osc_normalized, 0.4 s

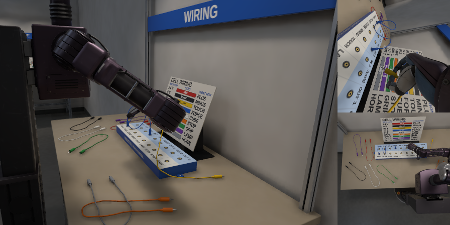R 433 76 174, 64 -1 -77, 25 95 19, 3, tips 16 28 89, 15 48 91, 6 38 53, -8 36 47, -18 35 43. Base. Camera -20 -902 481, 45 86 -25, 89 -45 3

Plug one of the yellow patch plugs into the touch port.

[-0.094, 0.365, -0.175, -0.209, -0.394, 0.214, 1.00, -0.007, 0.001, 0.001, 0.000, 0.000, 0.000, 0.000, 0.000, 0.000, 0.000, 0.000, 0.000, 0.000, 0.000, 0.000, 0.000, 0.000, 0.000]
